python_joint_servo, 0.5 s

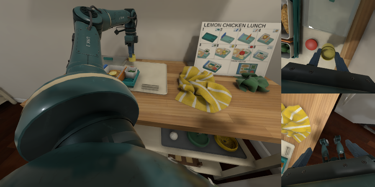R joints 141 9 -110 73 -40 98 -122, 416 -18 247, 0 0 -100, 0 -100 0, 110. L joints -27 117 10 50 -60 91 -74, 378 677 86, -1 0 -100, 68 74 0, 44. Torso joints 266. Base. Head 58 42. Camera 74 71 321, 39 63 -67, 85 -53 0
right.servo_j([2.464, 0.164, -1.912, 1.269, -0.694, 1.714, -2.130])
right.gripper.move(0.110)
left.servo_j([-0.477, 2.035, 0.174, 0.864, -1.047, 1.593, -1.294])
left.gripper.move(0.044)
torso.move(0.266)
base.move(0.000, 0.000, 0.000)
head.move(1.012, 0.732)

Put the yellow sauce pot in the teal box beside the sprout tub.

right.servo_j([2.463, 0.165, -1.913, 1.272, -0.695, 1.711, -2.129])
left.servo_j([0.102, 1.955, -0.028, 1.303, -1.217, 1.752, -0.743])
left.gripper.move(0.033)
torso.move(0.267)
